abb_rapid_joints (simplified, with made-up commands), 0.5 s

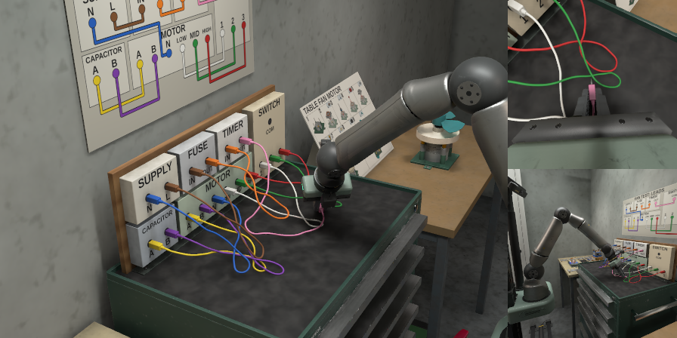R joints 5 24 -2 109 -50 31 86, 594 -151 980, 36 -45 -82, -78 -62 0, 12. Torso joints 498. Camera -7 1069 1732, 49 -76 -43, -85 -53 -3
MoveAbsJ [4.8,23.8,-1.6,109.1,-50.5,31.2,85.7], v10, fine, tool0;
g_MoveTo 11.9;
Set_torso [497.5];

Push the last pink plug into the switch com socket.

MoveAbsJ [5.0,15.7,1.3,110.4,-44.3,36.4,77.8], v150, fine, tool0;
g_MoveTo 0.0;
